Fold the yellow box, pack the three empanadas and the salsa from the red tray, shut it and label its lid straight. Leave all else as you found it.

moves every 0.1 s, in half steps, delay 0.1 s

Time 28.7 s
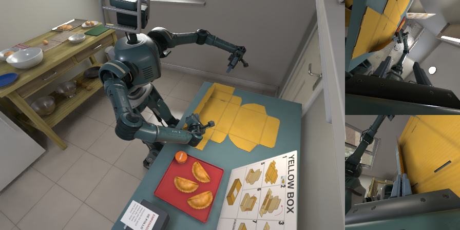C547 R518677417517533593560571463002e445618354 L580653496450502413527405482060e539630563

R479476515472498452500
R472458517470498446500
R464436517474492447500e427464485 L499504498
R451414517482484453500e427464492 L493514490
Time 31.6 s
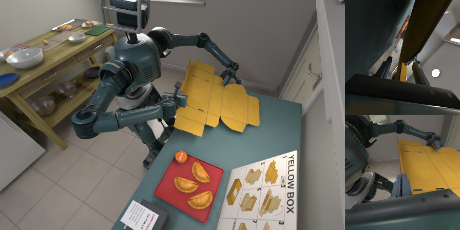C547 R496641425524537590596503473002e414607349 L562665465450502413527405482046e540634559

L500500500500500500460
hold
hold
hold
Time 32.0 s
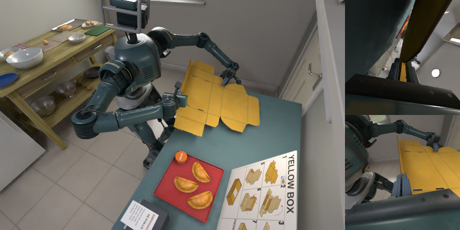C547 R496641425524537590596503473002e414607349 L562665465450502413527405482010e540634559

hold
hold
hold
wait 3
R500500500500500500534
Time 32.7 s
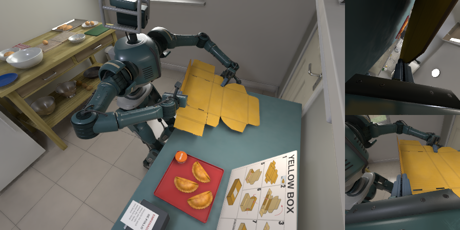C547 R496641425524537590596503473002e414607349 L562665465450502413527405482002e540634559

hold
hold
hold
hold
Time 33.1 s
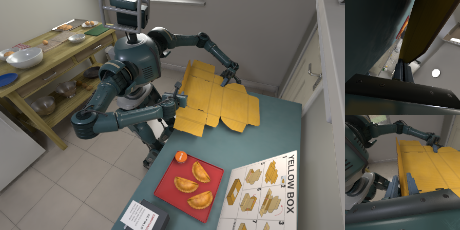C547 R496641425524537590596503473032e414607349 L562665465450503413526405482002e540634559

hold
R499500498498500499528
R498498493
R496494484 L501498498498502499500
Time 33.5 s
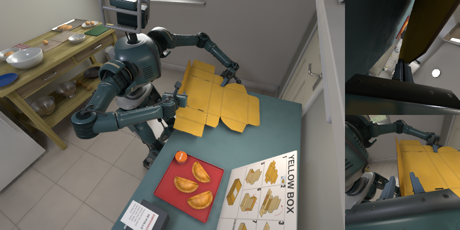C547 R496641424524538589596503473043e414607349 L562665465450503413526405482002e540634559

R493488473 L504490493496504493500
R490484462 L511480484490506483500
R487482451 L517466476484510470500
R488486440500502500500 L523456469478514460500
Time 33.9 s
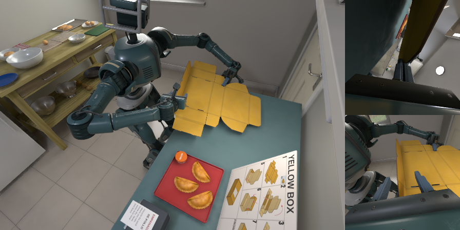C547 R494638416524538589596503473064e408608350 L564661462446504416512402488002e542634555

R492496435498508499500 L526452466477514456500
R497510432496514501500 L526454466475514455500
R502522436496516501500 L524462467475512455500
R510536443494518498470 L523470469475512457500
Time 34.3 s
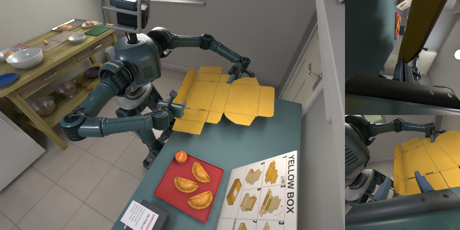C547 R493639402532540586593502464064e401611351 L570652455440510421478403505002e545631543

R519546449494516498500 L525476472473510457500
R523552457496514499500 L524482474473508457500
R530554469498510499500e522496496 L524486476473508457500
R533556478498506499500 L523494479473508455500
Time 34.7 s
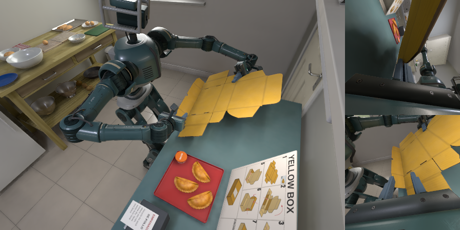C547 R498650393541541581589500455034e402613350 L575647450438516423448419525002e547630533

R536556483 L524510482473506455500
R537558488 L523528484473504457500
R536556490500502500500 L521546485473502455500e497510480
R536552492 L515562490472500452500
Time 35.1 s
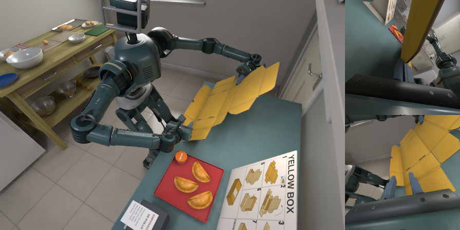C547 R506662390542542581589500454034e412613349 L580652446442522422426446540002e547631526

R531542494 L510580495472498452500
R522532496 L504584499475500457500
R514522496 L499566502480500467500
R509512498 L498542501487500480500
